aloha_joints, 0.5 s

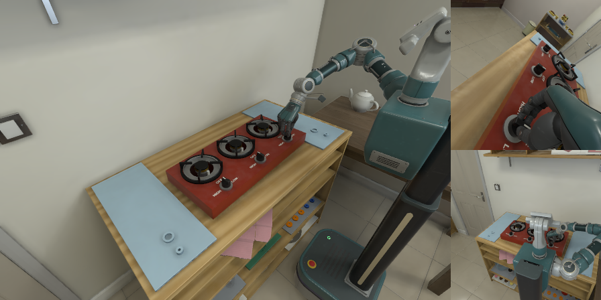R joints 113 36 -118 113 121 -36 -31, 436 29 961, 0 0 -100, 1 100 0, 7, tips 15 35 124, 24 57 125, 6 57 125, -10 43 56, -22 42 51. Torso joints 657. Base. Camera 15 862 1558, 57 -55 -61, -72 -69 -4
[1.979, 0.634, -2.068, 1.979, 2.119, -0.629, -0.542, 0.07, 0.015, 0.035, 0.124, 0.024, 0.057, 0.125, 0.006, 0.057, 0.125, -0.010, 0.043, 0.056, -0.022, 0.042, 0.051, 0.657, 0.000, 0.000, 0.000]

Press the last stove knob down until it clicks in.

[1.987, 0.627, -2.065, 1.975, 2.122, -0.638, -0.535, 0.14, 0.015, 0.031, 0.124, 0.023, 0.060, 0.126, 0.006, 0.060, 0.126, -0.011, 0.044, 0.055, -0.021, 0.041, 0.051, 0.657, 0.000, 0.000, 0.000]
